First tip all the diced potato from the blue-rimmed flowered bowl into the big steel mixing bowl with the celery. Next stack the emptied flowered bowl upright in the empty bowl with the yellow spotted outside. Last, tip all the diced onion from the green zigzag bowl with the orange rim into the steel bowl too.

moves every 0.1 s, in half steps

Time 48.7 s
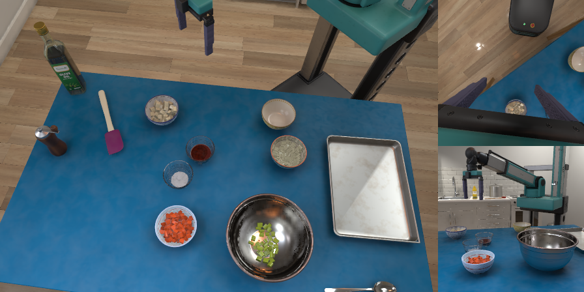C563 R479689439500600500561500421128e501626449

hold
R498504499499508502500
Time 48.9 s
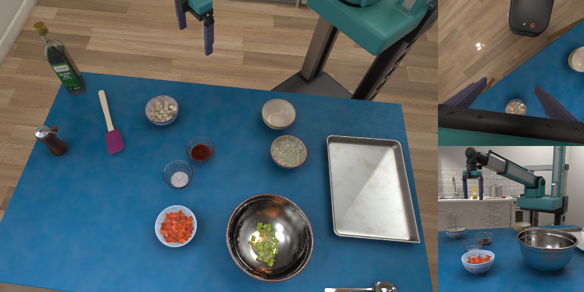C563 R479689439500600500561500421128e501626449

R497512496499520502500
R492524489498532504500
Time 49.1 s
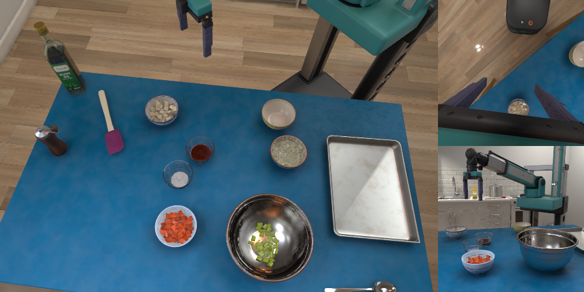C563 R479691438499600500554500416128e502627449

R482532482497544505500
R471536472496550507500
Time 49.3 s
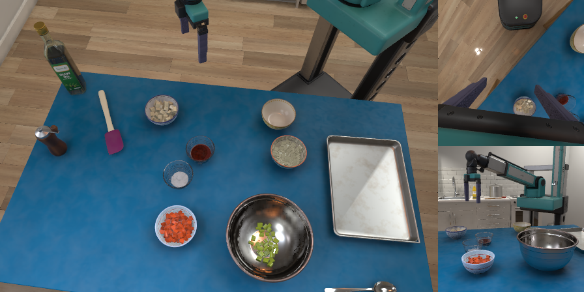C563 R478693437497600499543500410128e501629448

R462540463497554505500
R456540454498554504500
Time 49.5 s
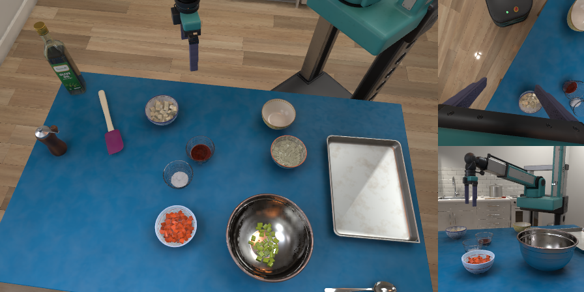C563 R474697433495600499525500403128e499633445

R452542449499554502500
R449538446499554497500
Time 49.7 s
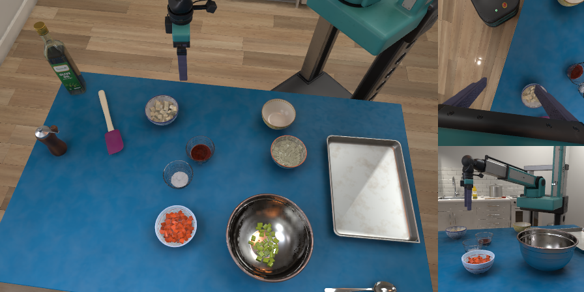C563 R468703426495600500500500400128e495636439

R447538445500552491500
R451534446497550483500
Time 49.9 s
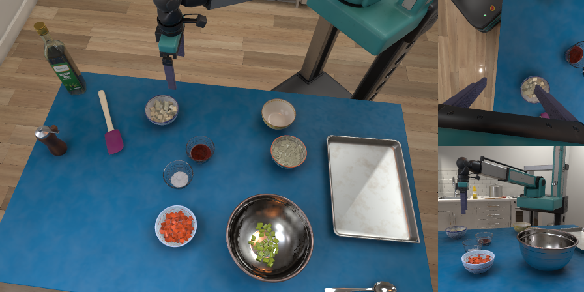C563 R462707420499600501481501402128e487640433

R456532449492546476500
R461526454487544473500
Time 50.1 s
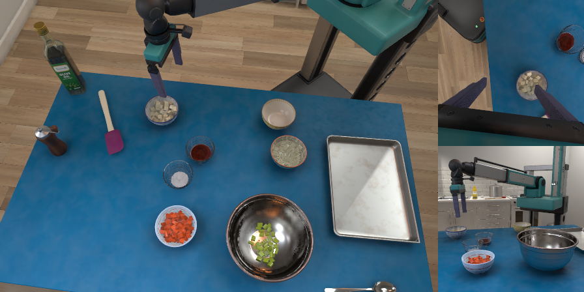C563 R458710415508600497465500406128e477642429

R464524455486544471500
R467520459483544471500
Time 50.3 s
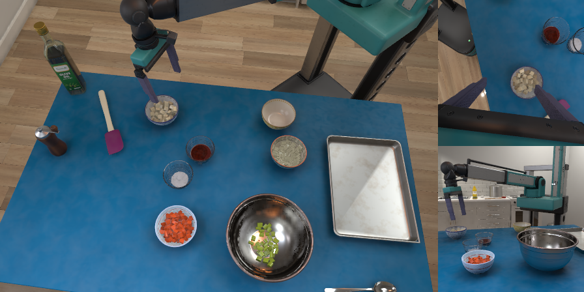C563 R454712410518598490450500413128e467645428

R469518460481544475500
R474514467480544477500
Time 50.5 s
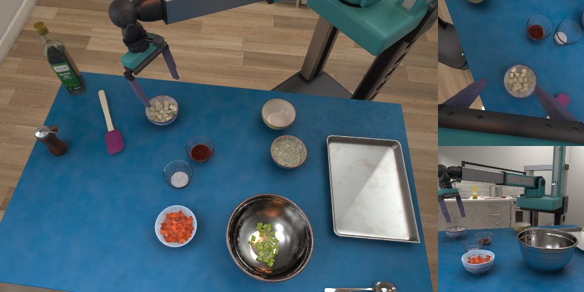C563 R451714406524595480437500422128e458649430

R480510472478544478500
R486506479473542478500
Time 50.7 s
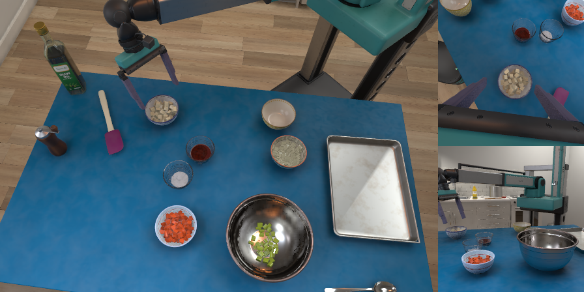C563 R449715404528591469425500433128e454652434

R493504487469538478500
R497500492465528476500
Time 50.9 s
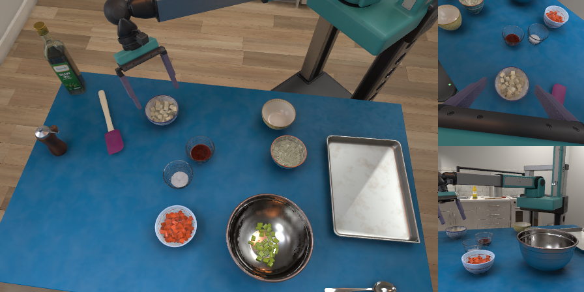C563 R449715403530586458419500441128e451656441

R502496492460516473500
R501496494459506475500
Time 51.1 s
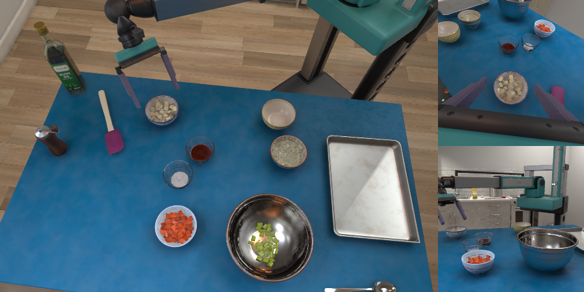C563 R449715402536573442415500447128e449662448

R501496498463502479500
R501496498470500483500
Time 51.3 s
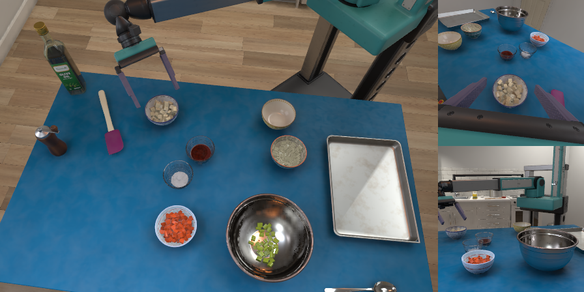C563 R449715402541563433415500448128e445669454

R501496498478500487500
R501498498487500491500
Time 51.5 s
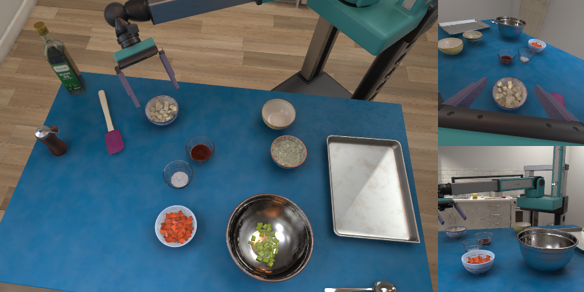C563 R449714401543556429415500448128e443673457

hold
hold
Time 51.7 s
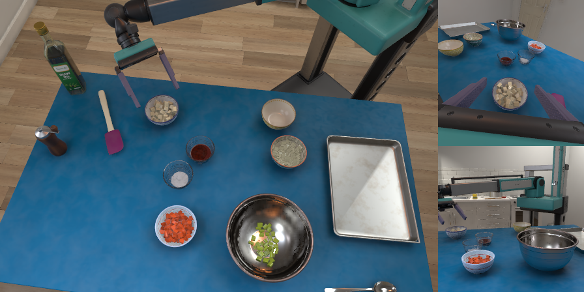C563 R449714401544555429415500448128e443674458

R502520492
R504540482
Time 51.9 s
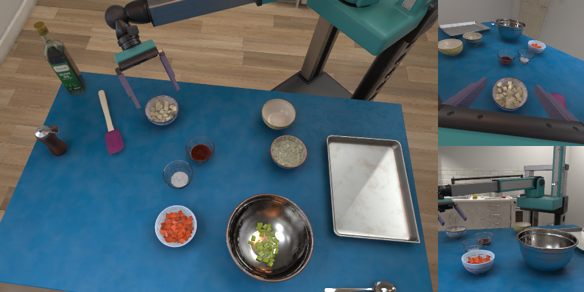C563 R450717400544555429415500448128e443676457

R507550477
R508548479
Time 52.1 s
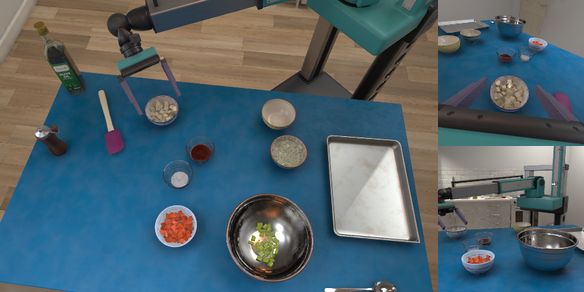C563 R450722398544555429415500448128e443680455

R508542484
R506532487
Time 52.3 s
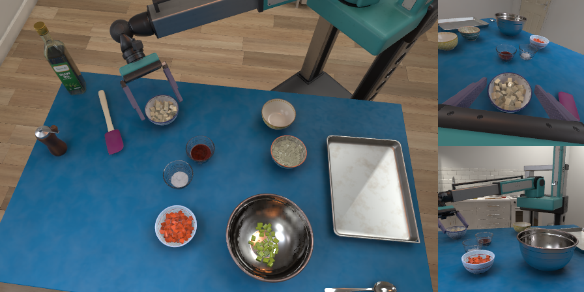C563 R451726396544555429415500448128e444684453

R504516493
hold
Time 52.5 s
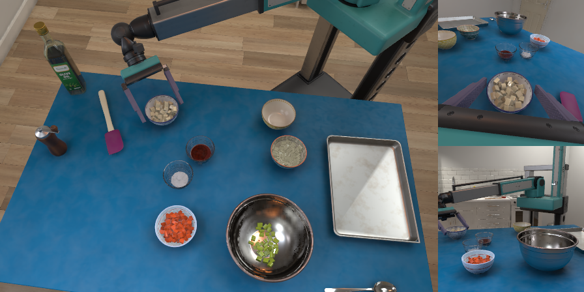C563 R452728396544555429415500448128e445686453

hold
R500500500500500500460
R500500500500500500460
R500500500500500500460
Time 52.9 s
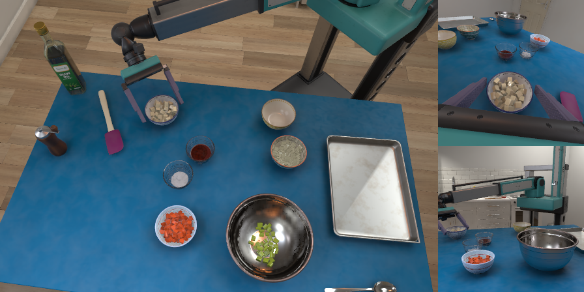C563 R452728396544555429415500448128e445686453

hold
R500500500500500500460
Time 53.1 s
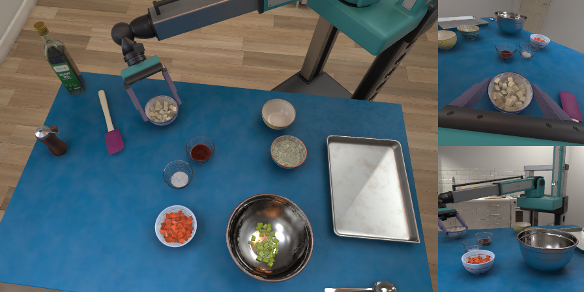C563 R452728396544555429415500448113e445686453

R500500500500500500490
R500500500500500500490
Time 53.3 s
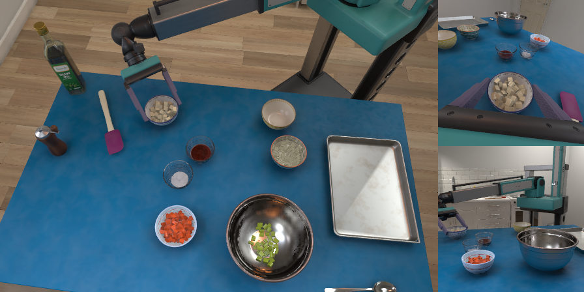C563 R452728396544555429415500448113e445686453

R500500500500500500490
hold
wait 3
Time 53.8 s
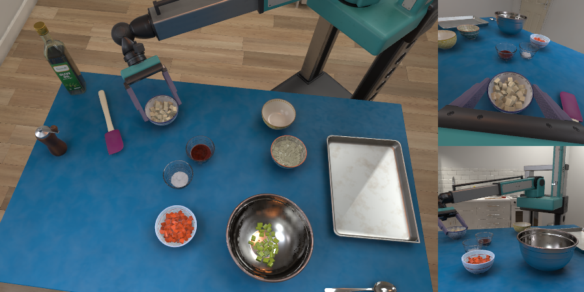C563 R452728396544555429415500448113e445686453

R500476500
R502450496
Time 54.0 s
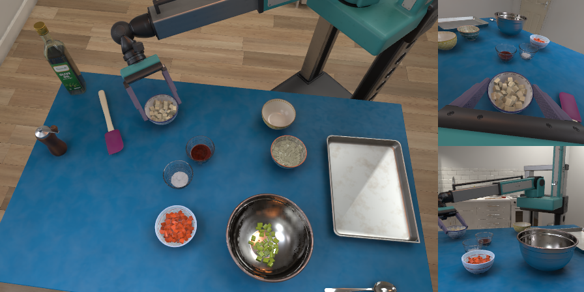C563 R452725396544555429415500448113e445685453

R512428479
R525422459
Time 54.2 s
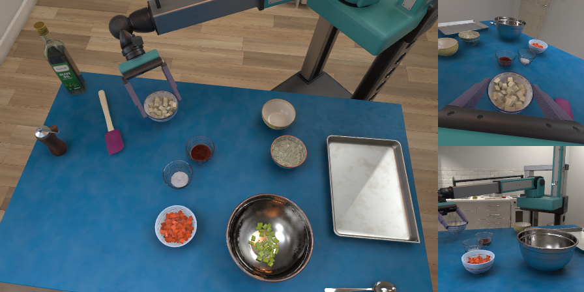C563 R453717393544555429415500448113e446679451

R538430436
R546444420
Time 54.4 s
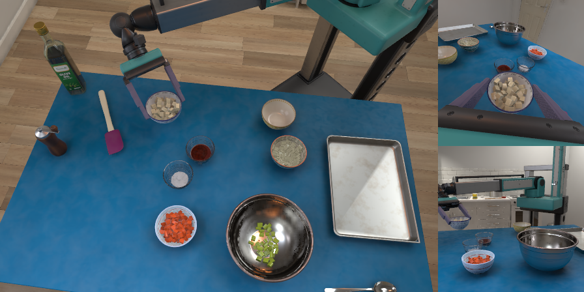C563 R458711386544555429415500448113e449672446

R552456414
R554462410
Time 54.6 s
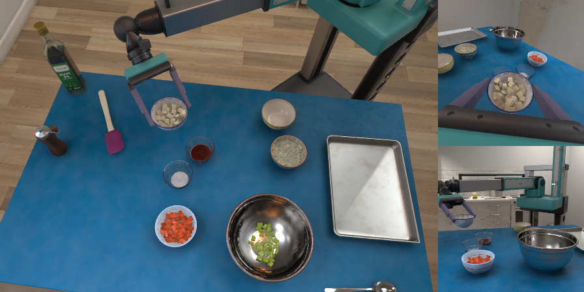C563 R463706377544555429415500448113e454668438

R554466410
R554470409
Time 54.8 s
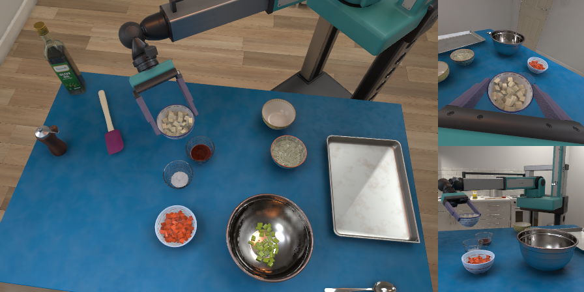C563 R469703367544555429415500448113e460665430

R554472409
R554476409
